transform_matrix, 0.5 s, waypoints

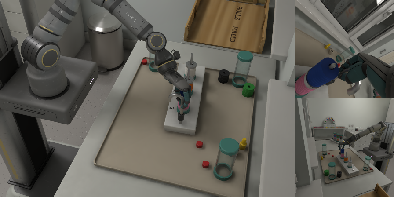R 562 -8 126, 15 -21 -97, 78 -58 25, 3, tips 13 30 104, 21 44 105, 6 48 105. Base. Camera 687 -839 969, -20 68 -70, 96 28 0
matrix: 0.609 0.779 0.149 0.562 0.789 -0.576 -0.214 -0.008 -0.081 0.248 -0.965 0.126; gripper: 0.003; thumb: 0.013 0.030 0.104; index: 0.021 0.044 0.105; middle: 0.006 0.048 0.105
base: 0.000 0.000 0.000

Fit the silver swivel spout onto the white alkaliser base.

matrix: 0.576 0.806 0.137 0.563 0.812 -0.544 -0.211 -0.009 -0.096 0.233 -0.968 0.114; gripper: 0.000; thumb: 0.014 0.045 0.098; index: 0.019 0.039 0.103; middle: 0.005 0.038 0.100
